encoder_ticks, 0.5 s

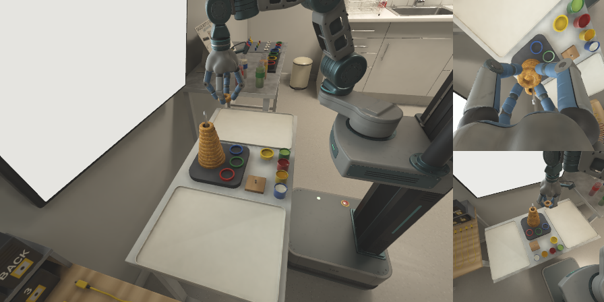R joints 40 -64 24 77 1 79 -72, 575 69 278, 0 -1 -100, -9 100 -1, 42, tips 0 -29 157, 31 0 157, 0 31 157, -30 0 157. Torso joints 581. Base. Camera 351 716 632, 25 -69 -67, -96 -29 -6
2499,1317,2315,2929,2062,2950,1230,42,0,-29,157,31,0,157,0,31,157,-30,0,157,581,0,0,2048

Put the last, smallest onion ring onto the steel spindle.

2323,1456,2429,2730,2054,3032,1225,27,0,-21,154,20,0,153,0,17,152,-19,0,152,580,0,0,2048
